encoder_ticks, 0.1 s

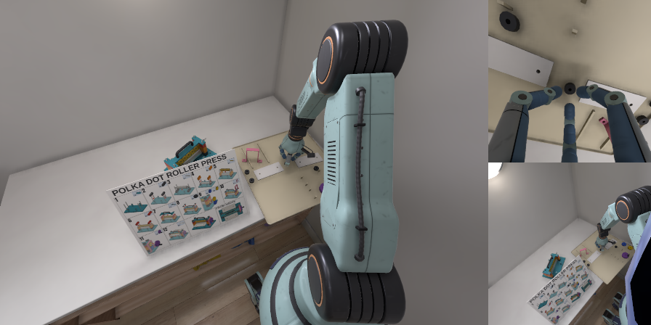R joints 27 38 108 6 29 -107, 409 -225 46, 0 0 -100, 26 96 0, 26, tips 0 -22 145, 18 10 145, -18 10 145. Torso joints 290. Base. Head -26 54. Camera 37 178 732, 52 -25 -81, -44 -90 0
2360,2475,3272,2119,2380,826,26,0,-22,145,18,10,145,-18,10,145,290,0,0,2048,1754,2666

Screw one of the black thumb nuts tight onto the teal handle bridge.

2359,2500,3269,2123,2357,822,23,0,-22,146,18,10,146,-18,10,146,290,0,0,2048,1753,2666
